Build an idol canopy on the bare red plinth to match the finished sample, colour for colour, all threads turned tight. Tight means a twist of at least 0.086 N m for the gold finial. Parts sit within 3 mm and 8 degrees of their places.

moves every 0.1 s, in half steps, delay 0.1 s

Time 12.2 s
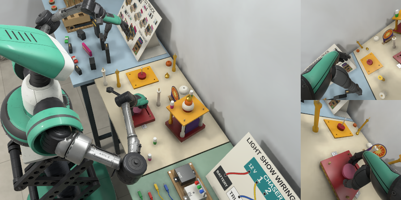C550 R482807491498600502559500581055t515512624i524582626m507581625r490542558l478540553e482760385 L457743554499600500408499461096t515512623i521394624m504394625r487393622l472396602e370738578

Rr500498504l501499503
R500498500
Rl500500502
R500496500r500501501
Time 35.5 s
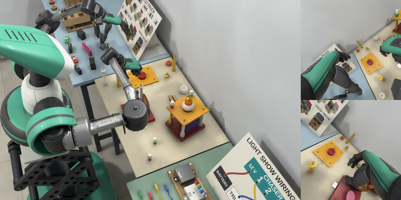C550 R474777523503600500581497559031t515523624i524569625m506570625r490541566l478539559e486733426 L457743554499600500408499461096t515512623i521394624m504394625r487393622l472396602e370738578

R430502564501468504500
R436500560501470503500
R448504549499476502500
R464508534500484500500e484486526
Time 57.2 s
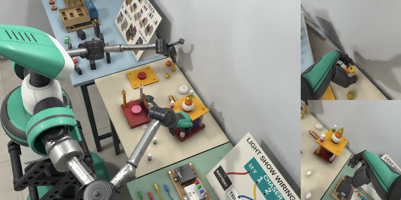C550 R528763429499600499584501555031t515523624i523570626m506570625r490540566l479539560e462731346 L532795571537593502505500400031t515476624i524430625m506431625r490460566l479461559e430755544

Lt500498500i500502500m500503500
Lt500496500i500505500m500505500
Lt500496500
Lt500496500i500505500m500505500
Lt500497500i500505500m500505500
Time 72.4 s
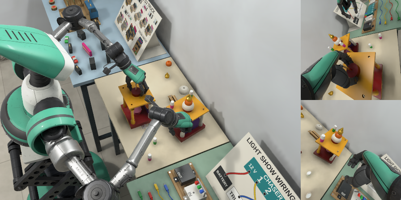C550 R528763429499600499584501555031t515523624i523570626m506570625r490540566l479539560e462731346 L483773492500600500411500545040t516480624i523424626m506425625r490457556l478458551e407726569

hold
L500500500
hold
hold
L500508500t500484496
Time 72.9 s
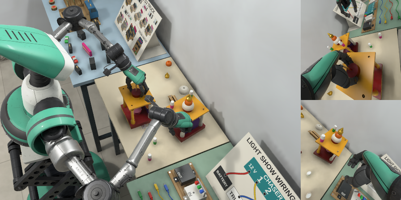C550 R528763429499600499584501555031t515523624i523570626m506570625r490540566l479539560e462731346 L483775492500600500411500545040t516480624i523424626m506425625r490457556l478458551e407727569

L500518500
L500520500
L500516500501500498500
hold
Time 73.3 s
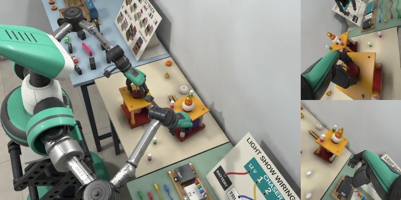C550 R528763429499600499584501555031t515523624i523570626m506570625r490540566l479539560e462731346 L483778492500600500411500545040t515480624i523424626m506425625r490457556l478458551e408728569

hold
hold
R485524514500494500500t500501500i500499500m500499500 L500500500t500492499i500504500m500504499
R467552526500486500500 Lt500501500i500501500m500501500
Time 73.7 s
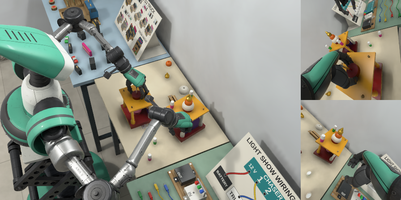C550 R528762429499600499584501555031t515523624i523570626m506570625r490540566l479539560e462731346 L483779492501600500411501545040t515480624i523424626m506425625r490457556l478458551e407728569

R456568535500480500500 Li500499500m500499500
R450576539500478500500 L500500500t500501500i500498500m500498500
R447582542500478500500 Lt500501500i500497500m500497500
R448580543500478500500 L503496499t500502500i500497500m500497500
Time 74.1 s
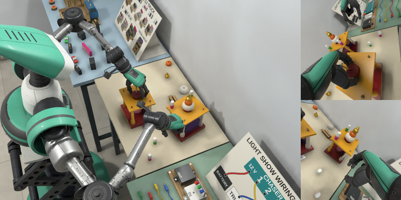C550 R519777436499600498575502566029t515524624i523569626m506569625r490540566l479539560e461733345 L483779492501600500411501545044t515482624i524422626m506424625r490457556l478458551e408728569

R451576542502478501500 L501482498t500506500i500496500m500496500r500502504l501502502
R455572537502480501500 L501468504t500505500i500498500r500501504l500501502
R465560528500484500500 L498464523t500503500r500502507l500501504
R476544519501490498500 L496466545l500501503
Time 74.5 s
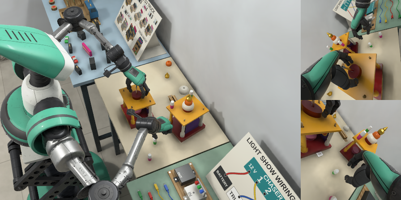C550 R508794445499600499564502577029t515524624i523569626m506569625r490540566l479539560e463737347 L484775492501600501411501545052t515487624i524419626m506419625r490458559l478459552e407727569

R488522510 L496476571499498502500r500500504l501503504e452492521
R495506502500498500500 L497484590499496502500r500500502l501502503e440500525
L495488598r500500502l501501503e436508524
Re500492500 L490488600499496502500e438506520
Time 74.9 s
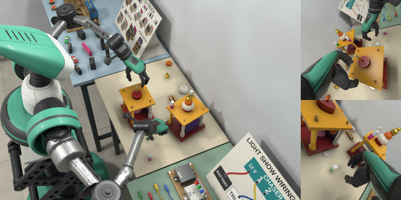C550 R505800448500600499560501580029t515524624i523569626m506569625r490540566l479539560e465739348 L483770506501600500410501544054t515488624i524419626m506419625r490459564l479462557e397726573

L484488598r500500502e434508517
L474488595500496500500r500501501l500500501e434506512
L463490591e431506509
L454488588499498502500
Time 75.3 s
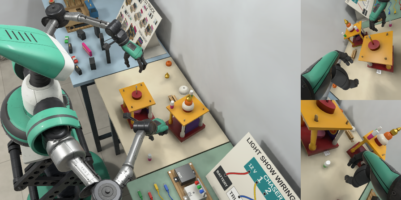C550 R505800448500600499560501580029t515524624i523569626m506569625r490540566l479539560e465738348 L479768528501600500409501541054t515488624i524419626m506419625r490459566l479462559e383728577

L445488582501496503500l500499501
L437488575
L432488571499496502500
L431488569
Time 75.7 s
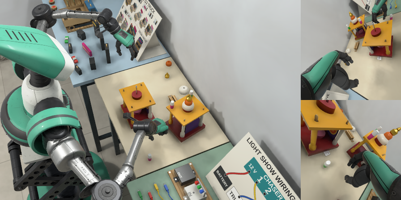C550 R505800448500600499560501580029t515524624i523569626m506569625r490540566l479539560e465738348 L467765546500600500408500539054t515488624i524419626m506419625r490460566l478461560e366730577

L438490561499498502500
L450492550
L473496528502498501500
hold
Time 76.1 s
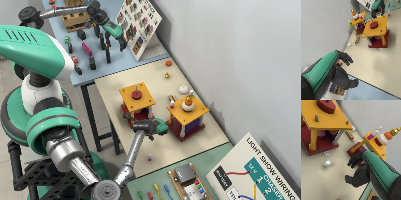C550 R505800448500600499560501580029t515524624i523569626m506569625r490540566l479539560e465738348 L454763560500600499407500537054t515488624i524419626m506419625r490460566l478461560e351732575

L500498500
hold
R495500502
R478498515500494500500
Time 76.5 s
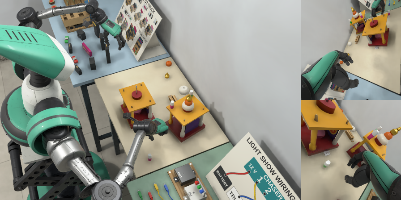C550 R505800448500600499560501580029t515524624i523569626m506569625r490540566l479539560e465738348 L453763561500600500407500537054t515488624i524419626m506419625r490460566l478461560e350732574

R458496529500486500500
R446494538500482500500 L500500500
R443494539500480500500
R455500531502484501500
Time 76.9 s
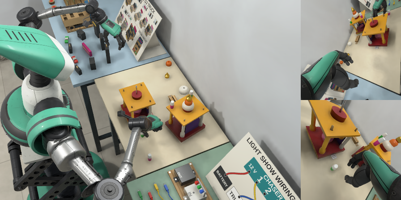C550 R497799453500600499552501585029t515524624i523569626m506569625r490540566l479539560e467739350 L453763561499600500407500537054t515488624i524419626m506419625r490460566l478461560e350732574

R472506520502490501500
R487506508
hold
R500500500
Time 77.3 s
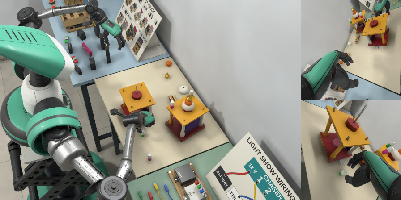C550 R490800458500600499545501589029t515524624i523569626m506569625r490540566l479539560e469740352 L453763561499600500407499537054t515488624i524419626m506419625r490460566l478461560e350732574

hold
R500504500
R500524500
R500542500
R500546500
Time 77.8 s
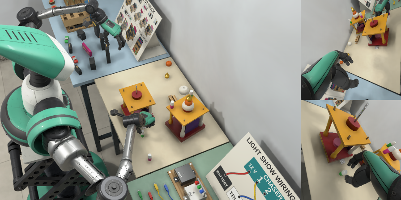C550 R490802458500600500545501589029t515524624i523569626m506569625r490540566l479539560e469741352 L453763561500600500407500537054t515488624i524419626m506419625r490460566l478461560e350732574

R500536500
R500520500
hold
hold
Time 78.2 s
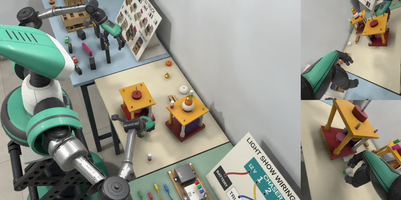C550 R490810458500600500545501589029t515524624i523569626m506569625r490540566l479539560e469743353 L453763561499600500407499537054t515488624i524419626m506419625r490460566l478461560e350732574

hold
Rt500504500i500494500m500495500
hold
Rt500504500i500494500m500495500
Rt500504500i500494500m500494500
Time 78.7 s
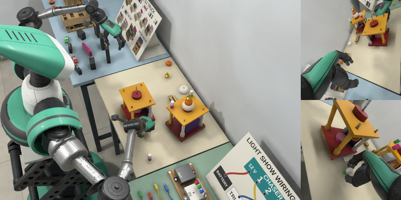C550 R490810458500600500545501589023t515527624i523565626m506566626r490540566l479539560e469743353 L453763561499600500407499537054t515488624i524419626m506419625r490460566l478461560e350732574

Rt500504500i500494500m500495500
Rt500504500i500494500m500494500
Rt500499500i500498499m500494500
Rm500494500
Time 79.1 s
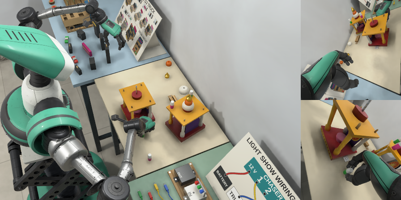C550 R490810458500600500545501589014t515530624i524559626m506559626r490540566l479539560e469743353 L453763561499600500407500537054t515488624i524419626m506419625r490460566l478461560e350732574

Rt501503499i500496499m500499499
Rt501510498i500495499m500499498r500500499l500500499
Ri499495499r500500497l500500497
Rt501510498i499495499m500498499l501500497
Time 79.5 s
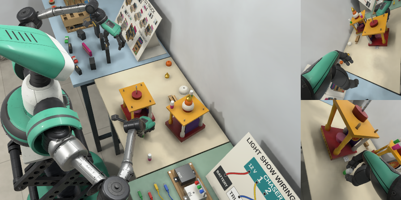C550 R490810458500600500545501589013t515529624i524558626m506557625r490540566l479539559e469743353 L453763561499600500407499537054t515488624i524419626m506419625r490460566l478461560e350732574

R501490496i498494498r500500497
R503470491500498500500i499493498r500500497l501501497
R506446483
R510428478500496500500t502509498r500500497
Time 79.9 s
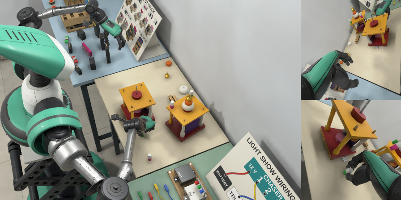C550 R490807457500600499545501589011t514531624i524558626m507557625r490540562l479539556e468742352 L453763561499600500407499537054t515488624i524419626m506419625r490460566l478461560e350732574

R508414477498494499500m499497499r500500497l500500498
R507404481500494500500t502511497i498492497m499496498l500500498
R499402496499494502500t503512497r500501497l500500498e497470497
R490404516499494502500i498491497l500501498e515472512
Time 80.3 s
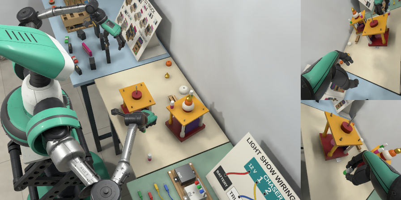C550 R492789452500600500542500591011t514531624i525558626m506557625r490540559l479540553e464737347 L453763561499600500407500537054t515488624i524419626m506419625r490460566l478461560e350732574

R480412539500494500500
R468430561499494502500r499501499
R462446576499494502500
R457458584500496500500
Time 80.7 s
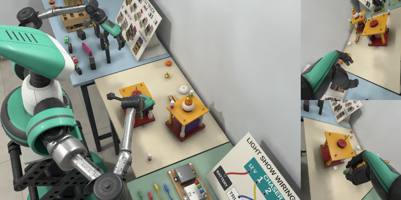C550 R488770460500600499538501593010t514531624i525557626m506556625r490541557l479541551e470731353 L453763561499600500407499537054t515488624i524419626m506419625r490460566l478461560e350732574

R456464588500496500500i497491496r500502499l500501500
R454468588500494500500
R454472588500494500500e539472593
R454480588502494501500m500498500
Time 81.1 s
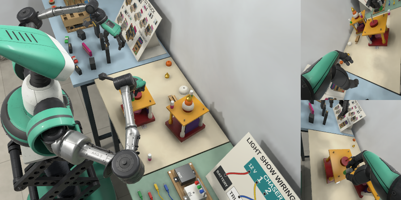C550 R479762479500600499534501594010t514531624i524557626m506556625r490543556l478542551e483727373 L453763561499600500407499537054t515488624i524419626m506419625r490460566l478461560e350732574

R458498583503494499500
R464524570
R474540550502496501500
R487548523
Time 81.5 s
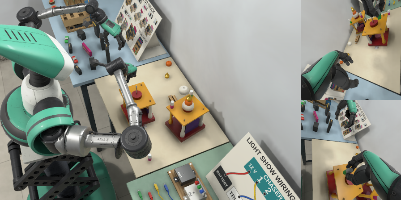C550 R469762497500600499531501595010t514531624i524558626m506556625r490543556l478542551e488724393 L453763561499600500407499537054t515488624i524419626m506419625r490460566l478461560e350731574

R496538505
R498518499
hold
R500500500
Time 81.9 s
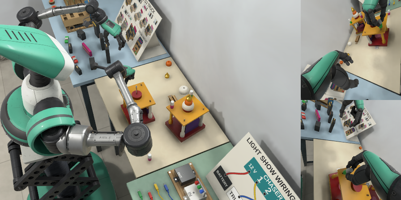C550 R467769500499600499529501596010t514531624i524558626m506556625r490543556l478542551e489727396 L453763561499600500407499537054t515488624i524419626m506419625r490460566l478461560e350731574

hold
hold
hold
R501500498i498490497
hold
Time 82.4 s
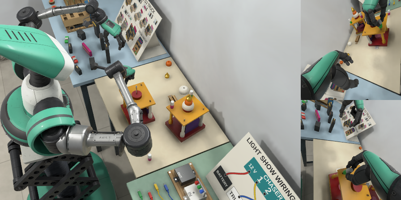C550 R467769500500600500529500596010t514531624i524558626m506556625r490543556l478542551e489727396 L453763561499600500407500537054t515488624i524419626m506419625r490460566l478461560e350731574

hold
hold
R500502500503500499500
R503504499505500498500
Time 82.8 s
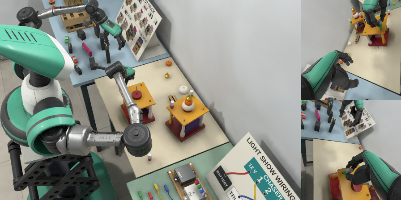C550 R468769500500600500529500596010t514531624i525557626m506556625r490543556l478542551e489728395 L453763561499600500407500537054t515488624i524419626m506419625r490460566l478461560e350731574

R501506498
R500506500
R500508500
R500510500
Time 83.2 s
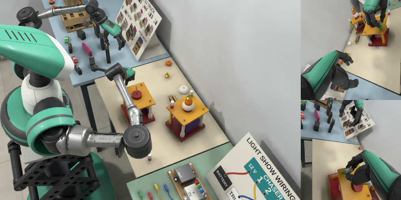C550 R468771500501600502529498596010t514531624i525557626m506556625r490543556l478542551e489729394 L453763561499600500407499537054t515488624i524419626m506419625r490460566l478461560e350731574

hold
hold
hold
R500508500503500499500
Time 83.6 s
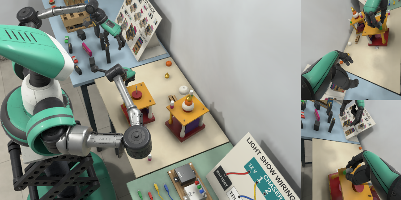C550 R468772500500600502529498596010t514531624i525557626m506556625r490543556l478542551e489729394 L453763561499600500407500537054t515488624i524419626m506419625r490460566l478461560e350731574

R500516500
R499512497
hold
R500502500
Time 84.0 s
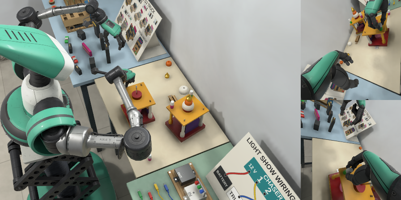C550 R468774500501600503529497596010t514531624i525557626m506556625r490543556l478542551e489730394 L453763561499600500407500537054t515488624i524419626m506419625r490460566l478461560e350731574

hold
Rt503509497i498492497m501499499
Rt501503499i499497499m500499500
Rt500499500i500501500m500501500
Rt500499500i500502500m499502500
Rt500498500i500502500
Rt500498500i500502500m500503500
Rt500495500i500507500m500507500r500499501l500499501
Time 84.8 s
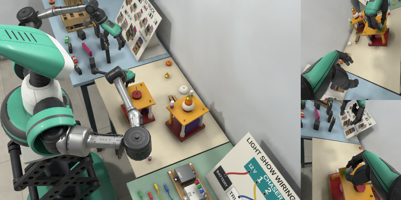C550 R468774500501600503529497596014t514529624i525560626m505558625r490543556l478542551e489731394 L453763561499600500407500537054t515488624i524419626m506419625r490460566l478461560e350731574

Rt501494500i499510499m500510500r500499502l500500503
Rt501496500i499508499m501508500r500498506l501498505
Rt501499500m501505500r500499504l500499503
Ri500501500r500499507l501498505
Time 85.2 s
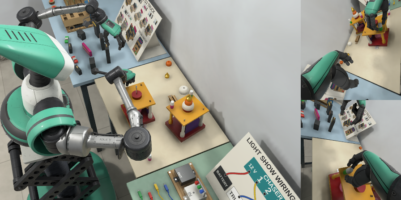C550 R468774500501600503529497596029t515524624i524568625m506567625r490542558l478541554e489731394 L453763561499600500407500537054t515488624i524419626m506419625r490460566l478461560e350731574

Rt500501500r500499505
R501498498l501499503
Rl500500502
R498494499
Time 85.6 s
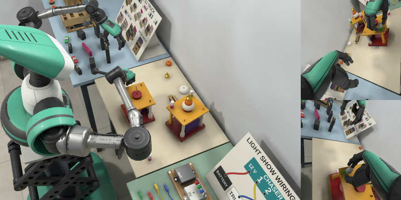C550 R468774500501600503529497596029t515524624i524569625m506569625r490540565l479539559e489731394 L453763561499600500407500537054t515488624i524419626m506419625r490460566l478461560e350731574

R498480499
R500462500
R501440496500502500500
R504424489500506500500
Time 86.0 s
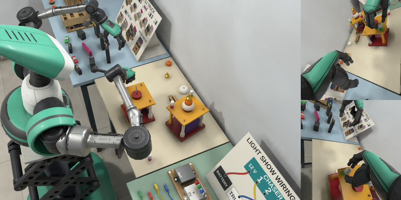C550 R468770500501600503529497596029t515525624i524569625m506569625r490540566l478539560e489729394 L453763561499600500407499537054t515488624i524419626m506419625r490460566l478461560e350731574

R514426467498508499500
R525444443497510501500e487472442
R531484424499510502500
R535524415497510501500
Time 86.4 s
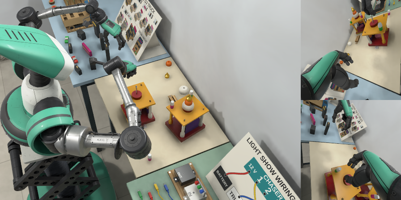C550 R471755493501600502535497594029t515525624i524569625m506569625r490540566l478539560e487722387 L453763561500600500407500537054t515488624i524419626m506419625r490460566l478461560e350732574

R537546414497510501500
R536556417498510499500
R533558418498510499500
R533558418497510501500
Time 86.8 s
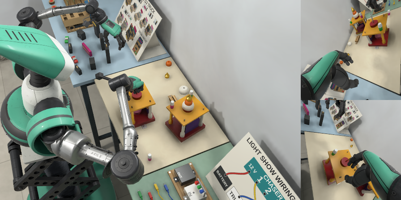C550 R479764474501600502542498591029t515525624i524569625m506569625r490540566l478539560e480728367 L453763561500600500407500537054t515488624i524419626m506419625r490460566l478461560e350732574

R533556418497510501500
R533556418497510501500
R535558419498510499500
R535558419498510499500
